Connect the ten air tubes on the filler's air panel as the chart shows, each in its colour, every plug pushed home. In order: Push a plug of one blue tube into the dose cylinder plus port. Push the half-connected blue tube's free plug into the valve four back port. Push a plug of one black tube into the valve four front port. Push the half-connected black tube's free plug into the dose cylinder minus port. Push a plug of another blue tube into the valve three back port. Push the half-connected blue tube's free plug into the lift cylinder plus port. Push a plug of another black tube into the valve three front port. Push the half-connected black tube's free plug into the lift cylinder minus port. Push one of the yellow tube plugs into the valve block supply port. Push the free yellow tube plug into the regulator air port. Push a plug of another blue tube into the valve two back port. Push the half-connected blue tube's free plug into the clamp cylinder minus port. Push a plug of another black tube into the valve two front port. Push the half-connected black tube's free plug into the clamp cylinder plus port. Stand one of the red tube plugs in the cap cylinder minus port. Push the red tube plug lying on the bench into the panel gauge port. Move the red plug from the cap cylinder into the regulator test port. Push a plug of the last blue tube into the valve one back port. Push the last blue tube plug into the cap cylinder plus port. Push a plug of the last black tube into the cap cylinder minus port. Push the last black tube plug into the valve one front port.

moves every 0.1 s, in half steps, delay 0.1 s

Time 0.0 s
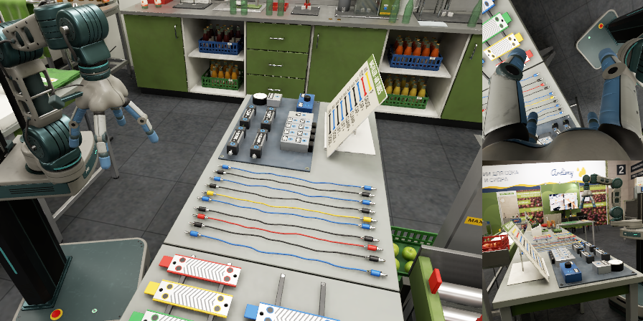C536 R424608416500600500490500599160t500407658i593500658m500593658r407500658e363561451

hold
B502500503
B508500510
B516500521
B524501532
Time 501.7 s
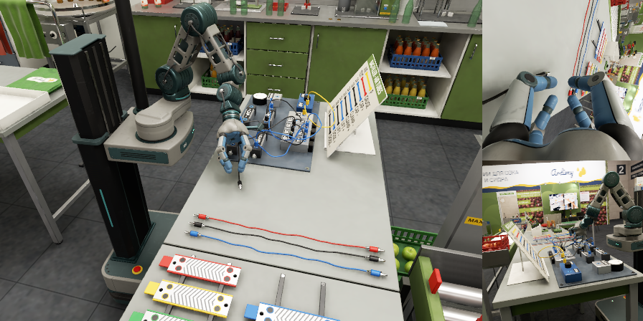C536 R497668464508558419433442453035t500473657i527500658m500527657r473500658e470574543

R506542495
R501532497i499500499r501500499
R500522500t500503499i493500498m500495499r507500498
R500516500t500503500i497500500m500497500r503500500
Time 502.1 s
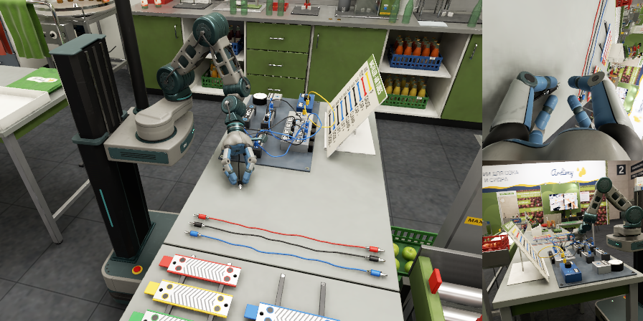C536 R498677463508557418434442453034t500474657i527500657m500527657r474500657e476579540

R498516501t500503499i493500498m500494498r506500498
R498518501501500502500t500506498i488500495m500488495r511500495
Rt500508496i483500491m500484492r515500492
R498514501i486500493
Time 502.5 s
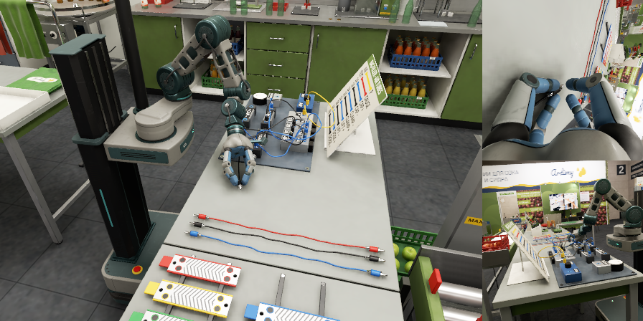C536 R498678463508557418434442453018t500481655i517500654m500518654r481500655e477580539

R498500501i493500496m500493496r513500494
R498478501
R500468500
R500476500t500502499i502500501m500502501r507500497
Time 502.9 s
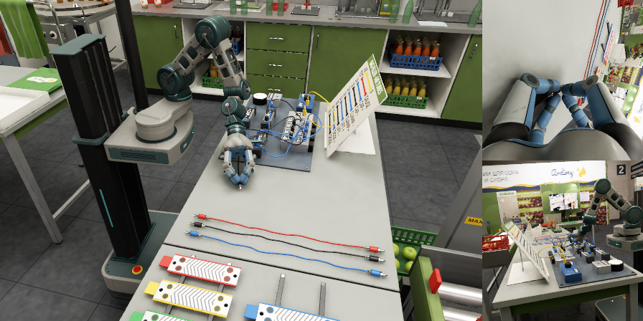C536 R498676463508558419434442452012t500481654i510500651m500511651r482500655e474577541

Rt500499501i507500504m500507504r502500500
Rr502500499
hold
Rt500503499i500500501m500500501r505500498
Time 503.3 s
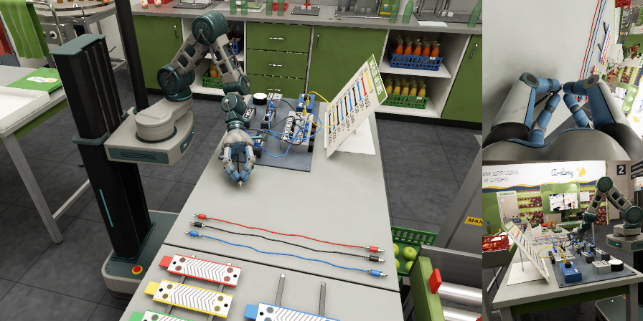C536 R498674463508558419434442452020t500478656i516500654m500517654r481500656e473576541

R499482498502500499500
R499458498507500501500m500498499
R497430493518500501500i499500499
R496406486529502502500t500504499i498500499m500498499r506500498
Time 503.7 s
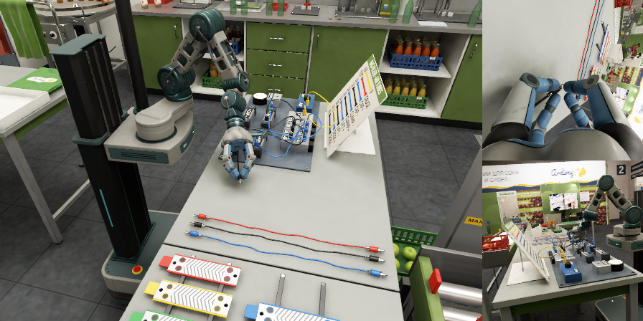C536 R498668463508561421434443450018t500479656i515500654m500516654r481500655e465569543

R494394487544502505500t500505498i496500498m500496498r508500497
R493394494559504504500t500506498i495500498m500495498r510500496
R494408511565508504500t500507497i494500497m500494497r511500494
R494426531566512501500t500508496i494500496m500494496r513500493
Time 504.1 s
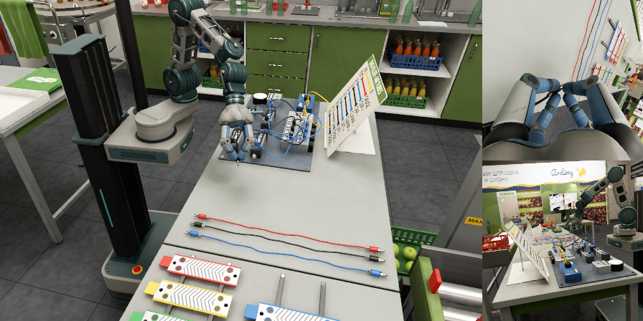C536 R497647462504584446434461436014t500480656i512500653m500513653r482500655e454562546

R499444555568516500500t500509496i494500496m500494496r514500492
R502458574567518498500
R504472577558518498500r513500493
R503484571545516497500
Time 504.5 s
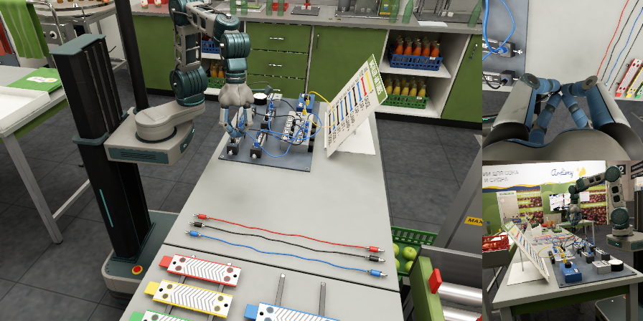C536 R497636476500599489426493433012t500481655i510500651m500511651r483500655e456561541

R505492566538512496500
R508496567535512495500
R511502574535514495500
R513508582537516494500
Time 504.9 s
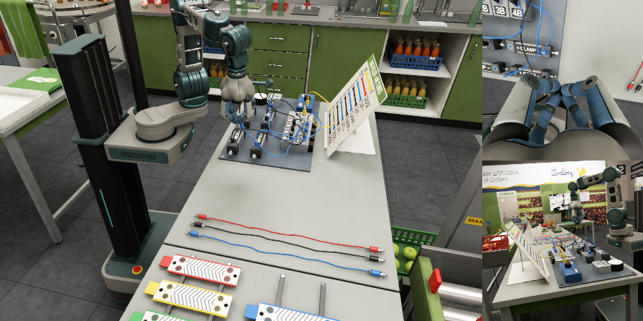C536 R498634492502599515420511440012t500481655i510500651m500511651r483500655e457561538

R519516592540518491500
R528524601542518490500
R536532604539518489500
R542540598536520488500
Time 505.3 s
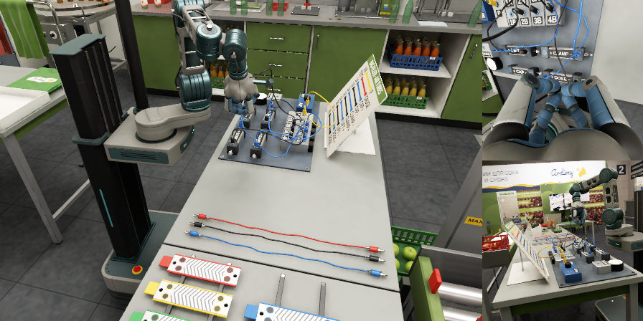C536 R503638512511592538415528455012t500481655i510500651m500511651r483500655e458561535

R541546580530520489500
R539550562523518492500
R532548543513514494500
R522546525504508498500
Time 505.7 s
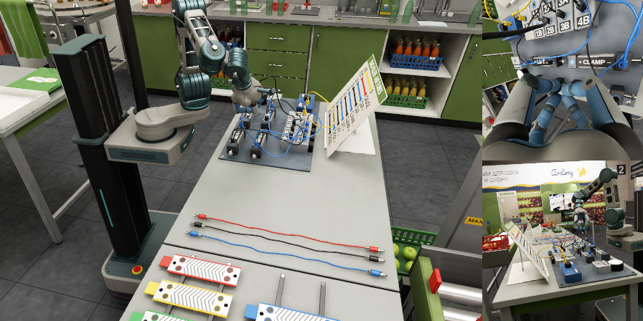C536 R511647529522582553413540473012t500481655i510500651m500511651r483500655e459562535

R511532510
R505514502
hold
Rt500504498i501500500m500500501r508500496
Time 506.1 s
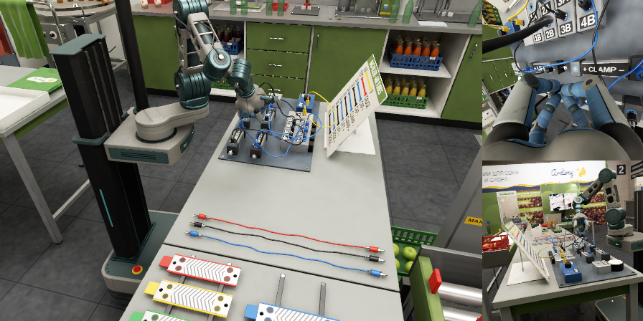C536 R514653531523582553412541475012t500481655i510500651m500511651r483500655e459562534

R500500500500502500500t500501500i505500503m500505503r503500499
R510508498t500502499i504500502m500504502
R525518491r504500498
R528530490t500504498i499500500m500499500r506500497
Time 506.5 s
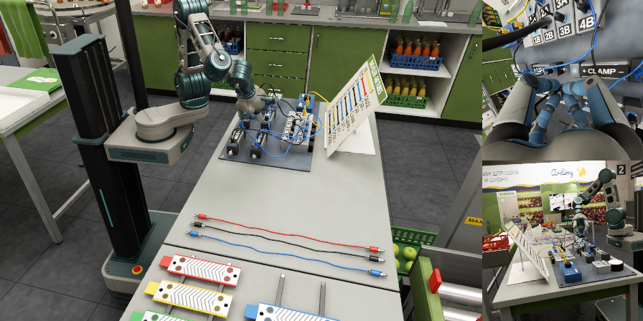C536 R516654530523582553412541476016t500479656i514500653m500515653r482500656e461562532

R517540490500502500500t500504499m500499500
R507540497t500505498i497500499m500497499r508500496
R502532499t500507498i495500498m500495498r510500496
R502520499t500508497i494500497m500494497r512500494
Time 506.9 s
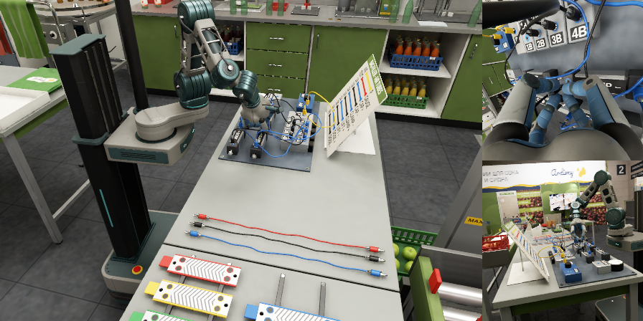C536 R519663529524581553412541477014t500480656i511500653m500513653r482500655e465564527

R500512500t500506497i497500498m500497498r510500495
R500508500t500504499i501500501m500501501r507500498
R500506500
R500506500
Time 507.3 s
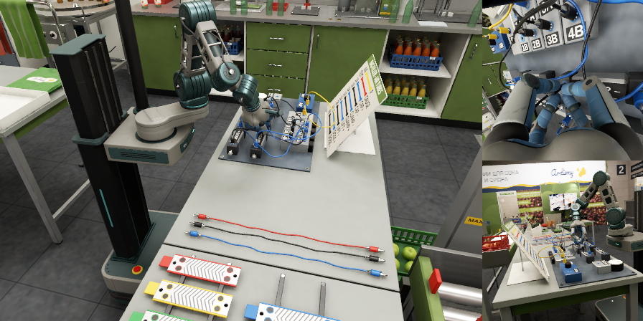C536 R519665529524582553412541477014t500480657i511500653m500513653r482500656e466565526

R500506500t500505498i499500500m500499500r508500497
R500508500t500506497i497500499m500497499r509500496
R500510500t500508497i495500498m500495498r511500495
Rt500509496i494500496m500493496r513500493
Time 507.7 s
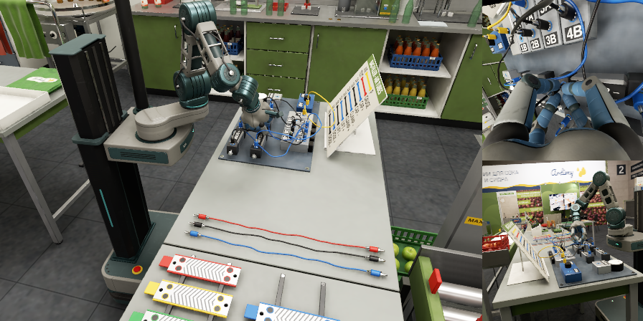C536 R519666529524581553412541477012t500481656i511500653m500512653r483500656e466565525

Rt500510496i492500496m500492496r515500493
Rt500509496i491500495m500490495r515500492
Rt500507497i489500494m500488494r512500494
Rt500496504i507500505m500505505r493500505
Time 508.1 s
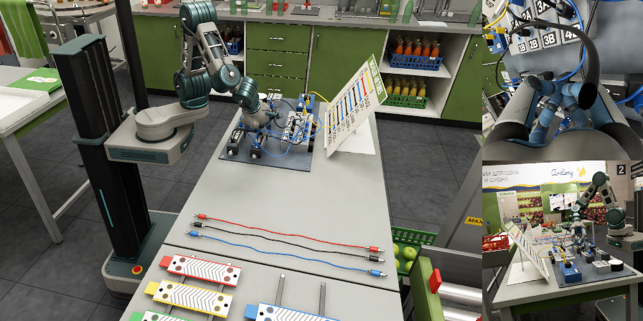C536 R519666529524582553412541477004t500488654i509500653m500511653r491500653e466565525

Rt500498502i502500502m500501501r499500501
Rt500496503i506500504m500505503r494500503
Rt500499501r496500502
Ri504500502
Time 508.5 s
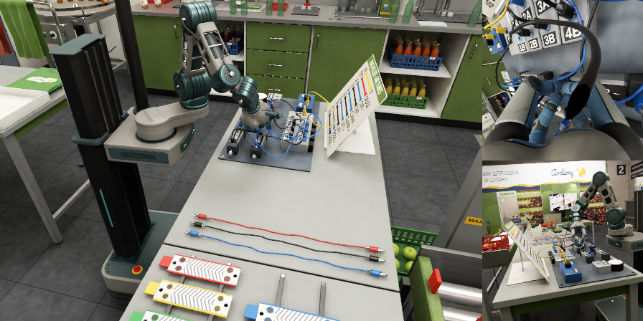C536 R519666529524582553412541477012t500484657i514500656m500515656r486500656e466565526

Rm500501501
R500498500t500504501i497500501m500497501r503500501
R498488501t500504500r504500500
R496474502t500505500i495500500m500495500r505500500
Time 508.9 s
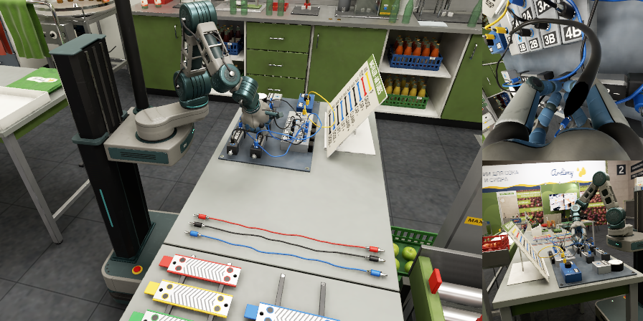C536 R519665529524582553412541477009t500487658i514500658m500514658r486500658e466565526

R494464501t500506500i494500500m500495500r506500500
R492460501i494500500m500495500r505500500
R490460502t500506499i494500499m500494499r506500499
R490462502t500508499i492500499m500493499r508500499
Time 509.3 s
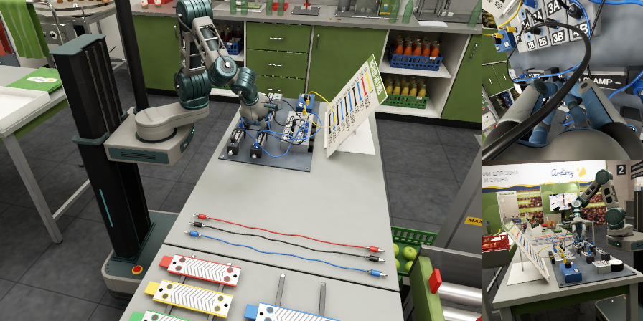C536 R517657530524582552412541477003t500489659i511500659m500512659r488500659e462563531

R490466502t500509498i491500498m500492498r509500498
R490470502i490500498m500491498r509500498
R495482502t500508496i492500496m500493497r507500496
R498494501t500514493i483500491m500485492r516500491
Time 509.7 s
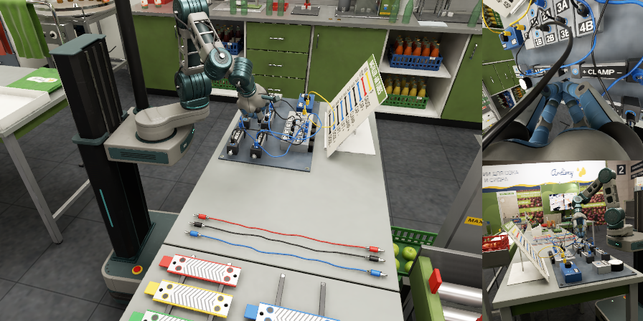C536 R515651530524582552412541477002t500490661i511500661m500511661r489500661e459562534

Rt500519489i475500485m500477486r524500485
Rt500523487i470500481m500472482r530500482
hold
Rr529500482
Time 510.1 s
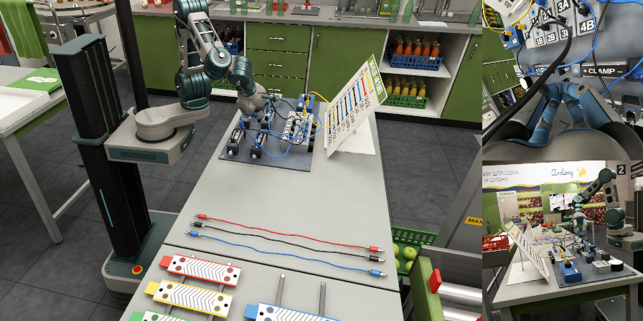C536 R515651530524582553412541477000t500491660i510500661m500509659r490500660e460562534

hold
hold
hold
hold
hold
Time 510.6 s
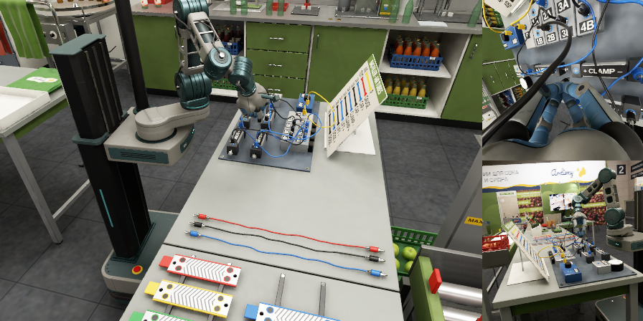C536 R515651530524582553412541477000t500491660i510500661m500509659r490500660e460562534

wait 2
Re488526499
Re483536497
Re478536495
Re482526495
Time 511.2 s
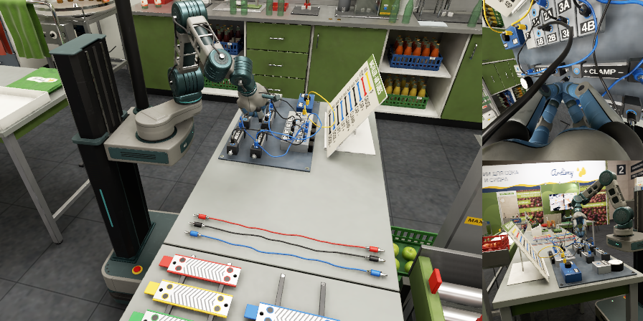C536 R515651530524582553412541476000t500492660i510500661m500509659r490500660e457567533

Re484524494
Re485528491
R498498501e485528491
Re490518493
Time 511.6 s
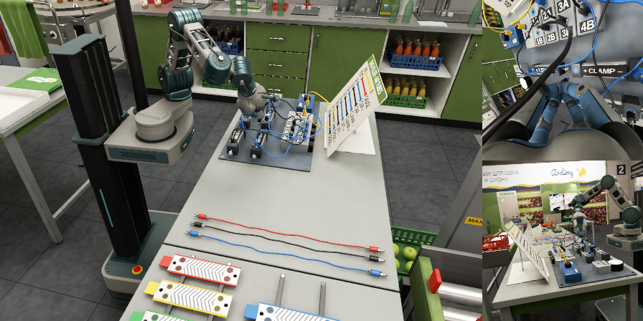C536 R515651530524582553412541477000t500492660i510500661m500509659r490500660e454573531

hold
hold
hold
hold
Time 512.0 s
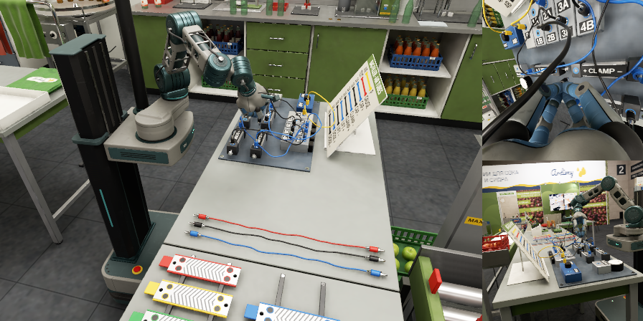C536 R515651530524582553412541477000t500492660i510500661m500509659r490500660e454573531

hold
hold
hold
hold
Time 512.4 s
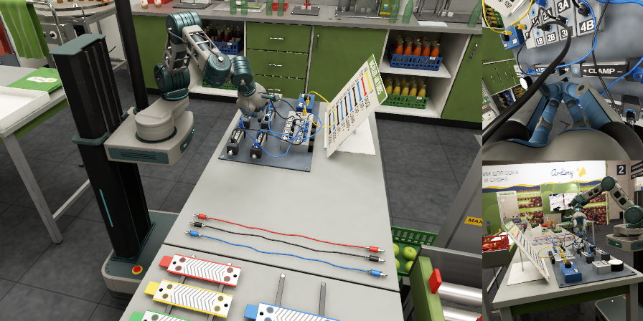C536 R515651530524582553412541477000t500492660i510500661m500509659r490500660e454573531

hold
hold
R505500496
R509498491t500517490i477500486m500479487r522500486
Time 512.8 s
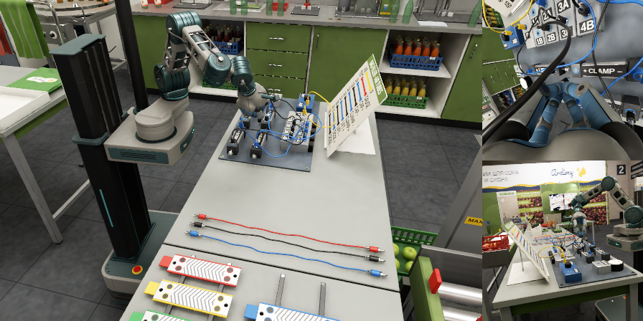C536 R515651530524582553412541477000t500492660i510500661m500509659r490500660e454573531

R513498490t500499495i498500494m500499495r502500494
R511498491t500484498i519500499m500519500r480500500e515496493
R506498495t500483498i521500499m500519499r481500499
Rt500487499i514500499m500514499r486500499
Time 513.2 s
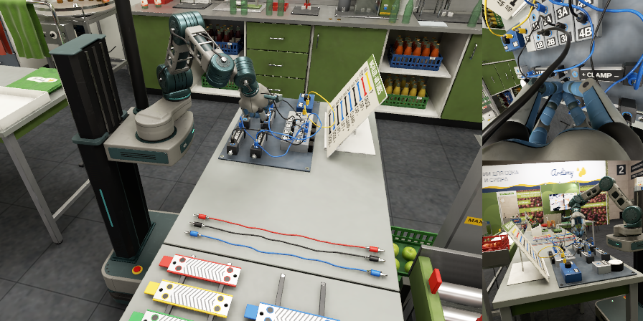C536 R518650528524582553412541477022t500480658i522500659m500521659r478500659e456573529

R500500500t500493500m500506499
Rt500497500r499500499
hold
hold
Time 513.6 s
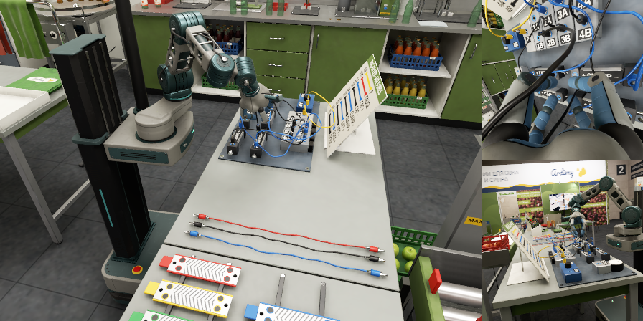C536 R518650528524582553412541477035t500473658i527500658m500527657r473500657e457573529

R502498505493500503500t500501500m500499500r501500500
R504496509487500506500t500501500
R506494513484500507500
R506494513484500507500e495482537
